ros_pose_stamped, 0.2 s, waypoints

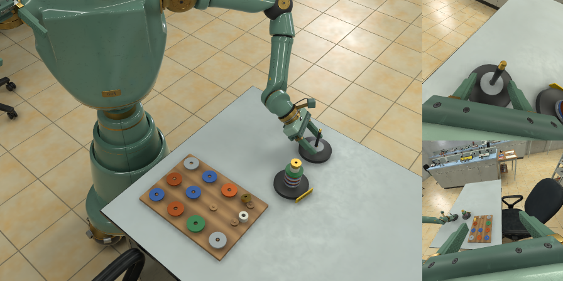R 411 -130 580, 59 65 -48, 75 -66 4, 110. L 343 636 40, 43 61 -66, 82 -58 0, 67. Base. Camera 1210 119 1106, -66 12 -74, 19 98 0
right_pose: {position: {x: 0.4114, y: -0.1301, z: 0.5804}, orientation: {x: -0.781, y: -0.364, z: -0.469, w: 0.195}}
right_gripper: {position: 0.1100}
left_pose: {position: {x: 0.3432, y: 0.6360, z: 0.0401}, orientation: {x: -0.810, y: -0.420, z: -0.364, w: 0.188}}
left_gripper: {position: 0.0668}
base: {forward: 0.0000, left: 0.0000, turn_left: 0.000}

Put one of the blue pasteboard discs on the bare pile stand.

right_pose: {position: {x: 0.4113, y: -0.1304, z: 0.5804}, orientation: {x: -0.781, y: -0.364, z: -0.469, w: 0.195}}
left_pose: {position: {x: 0.3329, y: 0.6127, z: 0.0536}, orientation: {x: -0.813, y: -0.413, z: -0.366, w: 0.185}}
base: {forward: 0.0002, left: -0.0001, turn_left: -0.001}
